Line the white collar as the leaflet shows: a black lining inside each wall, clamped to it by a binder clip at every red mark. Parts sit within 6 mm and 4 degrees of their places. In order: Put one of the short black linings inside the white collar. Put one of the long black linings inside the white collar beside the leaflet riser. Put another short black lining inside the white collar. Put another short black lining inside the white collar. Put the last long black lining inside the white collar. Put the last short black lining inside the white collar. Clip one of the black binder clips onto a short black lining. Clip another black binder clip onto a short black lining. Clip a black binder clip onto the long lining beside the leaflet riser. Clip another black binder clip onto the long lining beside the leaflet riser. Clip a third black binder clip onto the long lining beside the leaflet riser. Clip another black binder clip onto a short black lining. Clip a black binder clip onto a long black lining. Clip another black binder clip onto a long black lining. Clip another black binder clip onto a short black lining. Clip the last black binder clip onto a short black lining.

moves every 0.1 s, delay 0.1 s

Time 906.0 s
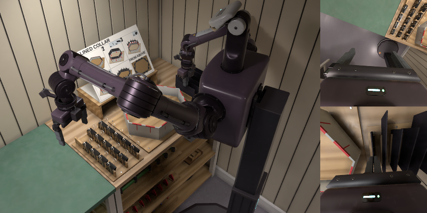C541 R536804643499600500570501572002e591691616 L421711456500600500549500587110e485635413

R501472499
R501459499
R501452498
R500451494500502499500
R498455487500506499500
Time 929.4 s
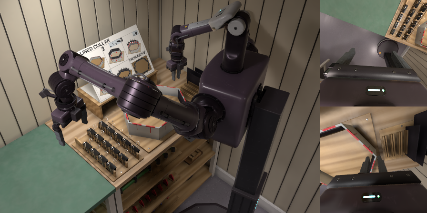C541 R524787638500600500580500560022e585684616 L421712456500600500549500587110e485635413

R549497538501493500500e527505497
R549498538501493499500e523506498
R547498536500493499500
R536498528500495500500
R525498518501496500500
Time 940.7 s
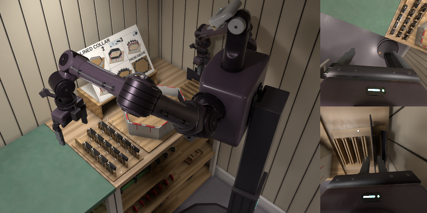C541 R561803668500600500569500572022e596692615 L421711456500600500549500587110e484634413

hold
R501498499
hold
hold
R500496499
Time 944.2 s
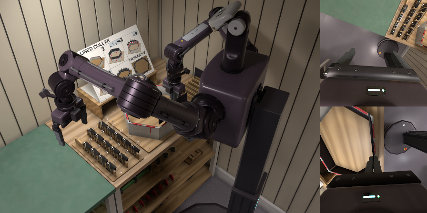C541 R515778573500600500572500431002e570683615 L421712455500600500549500587110e485635413

R502499501
hold
hold
hold
R501512500
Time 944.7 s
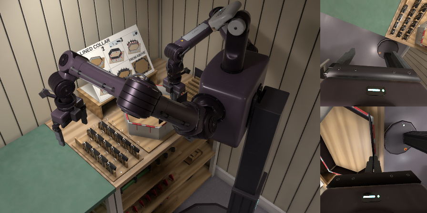C541 R515778574500600500572500431002e570682615 L421712455500600500549500587110e485635413

R501525500
R501530500
R501530500
R502526499
R502520499
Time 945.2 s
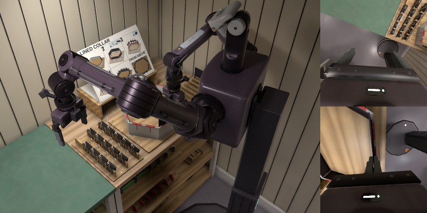C541 R515792574501600500572500431002e567688614 L421712456500600500549500587110e485635413

R502516499
R501514500
R501514500e493503498
R501513500e494503498
R501507499
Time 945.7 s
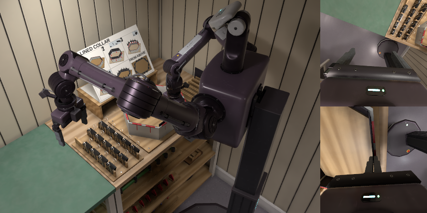C541 R515800573500600500572500430002e565693613 L421712455500600500549500587110e485635413

hold
R502499500
hold
hold
hold
R501500500500500500520
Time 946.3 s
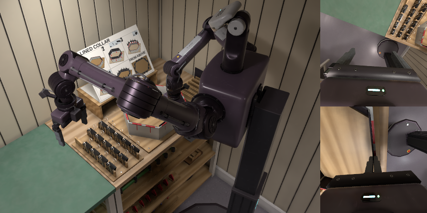C541 R515802573500600500572500430002e564693613 L421712455500600500549500587110e485635413

hold
hold
hold
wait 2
R502491501
R502478503500499500500
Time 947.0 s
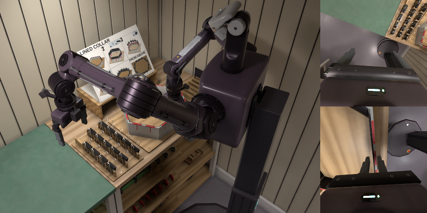C541 R515802573500600500572500430022e564693613 L421712455500600500549500587110e485635413

R507471511500495500500
R514472526500488500500
R521480540499482499500
R527490550499478498500
R529496555499476498500e542495501
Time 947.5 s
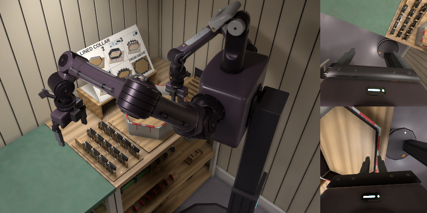C541 R521789584501600499583499444022e579687616 L421712455500600500549500587110e485635413

R529498556500475498500e535495498
R528498555500475499500
R528497554500475498500
R528497555501475498500
R529497555501474498500
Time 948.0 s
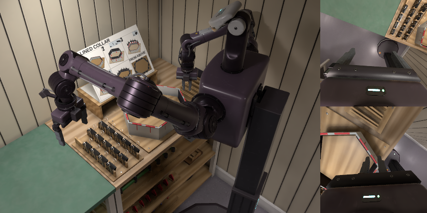C541 R537788615504600499599496487022e600686615 L421712456500600500549500587110e485635413

R529497556501474498500
R528497555501475499500
R528497555501475499500
R528497555501475498500
R527497554501475498500
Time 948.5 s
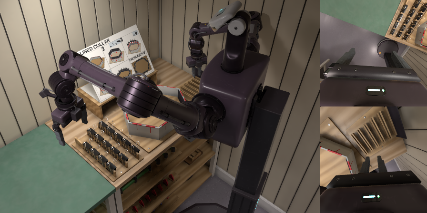C541 R553787646506600502594493535022e608687613 L421711456500600500549500587110e485635413

R526497553502475499500
R523497546502479499500
R517497533502484499500
R509497518501490499500
R504498506
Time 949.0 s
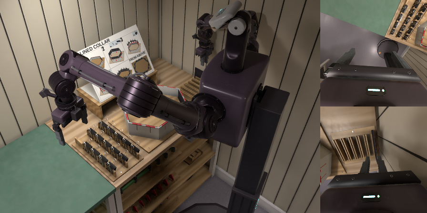C541 R566786673507600507572490569022e603687614 L421711456500600500549500587110e485635413

R501499500501499500500
hold
hold
hold
R500499498
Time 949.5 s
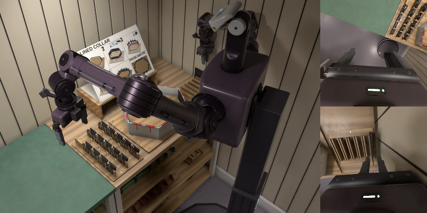C541 R567786675507599508569490571022e602687614 L421711456500600500549500587110e485635413

R500499497
R500499496
hold
hold
hold
R501511499
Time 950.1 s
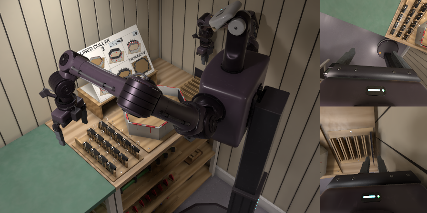C541 R567786674507599508569490571022e603687614 L421711456500600500549500587110e485635413

R501524499
R500529499
R500529499
R500526498
R501521498500500500478
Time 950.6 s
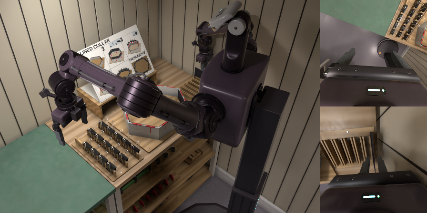C541 R567798674507599507569490571022e597691615 L421711456500600500549500587110e485635413

R501511498
hold
hold
hold
R501499499
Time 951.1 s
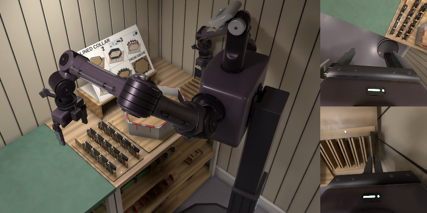C541 R567804674507599507569490571003e594693615 L421711456500600500549500587110e485635413

R500497499
R500484499
R500467498
R498453495499500501500
R495450491497500503500
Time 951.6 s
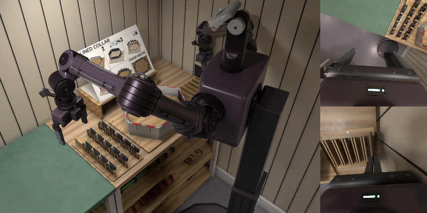C541 R566795674507600507569490571002e598690615 L421711456500600500549500587110e485635413

R488450486496499504500
R480454481495497504500
R465471474496492502500
R451489467497488501500
R444499464499486500500
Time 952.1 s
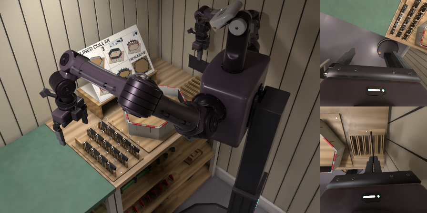C541 R554774664500600501563499577002e605686613 L422711456500600500549500587110e485635414

R443502463500485500500
R444503463500485500500
R446504463499485501500
R446504464499486501500
R449504466500487500500
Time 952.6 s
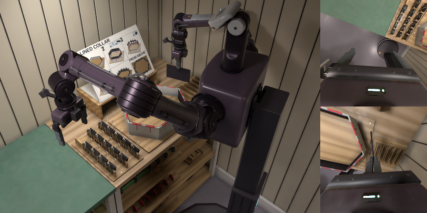C541 R522776645500600500539500592002e588684616 L421711456500600500549500587110e485635413

R459503473500489500500
R472502481500492501500
R488500490500496501500
hold
R502499499
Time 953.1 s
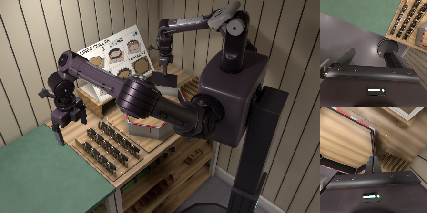C541 R505778635500600500524500597002e573685615 L421712455500600500549500587110e485635413

R501499500
R500501500
R500512500
R501523499
R502529499e489508499
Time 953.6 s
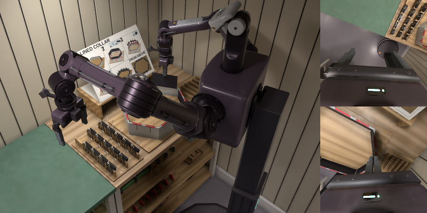C541 R505782635500600500525500597002e572686615 L421712456500600500549500587110e485635413

R502529500e489511498
R501525500e490511497
R502520500
R501516500
R501514500
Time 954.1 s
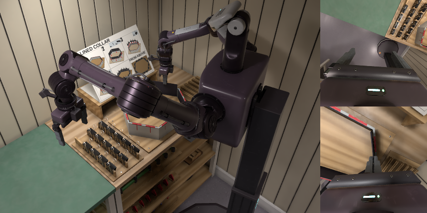C541 R506796635500600500525500597002e569691615 L421711456500600500549500587110e485635413

R501514499
R501512500
R501507499
hold
hold
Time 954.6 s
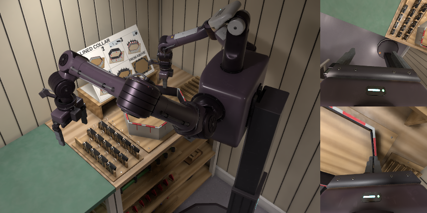C541 R505802636500600500525500597002e566694614 L421712456500600500549500587110e485635413

hold
hold
hold
R502498500
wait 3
R501499499500500500520
hold
hold
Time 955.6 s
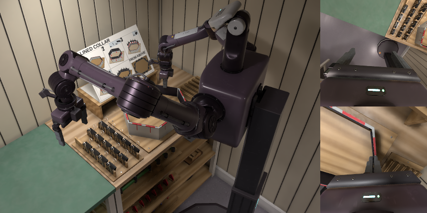C541 R506802636500600500525500597002e567694614 L421711456500600500549500587110e485635413

hold
hold
hold
hold
hold
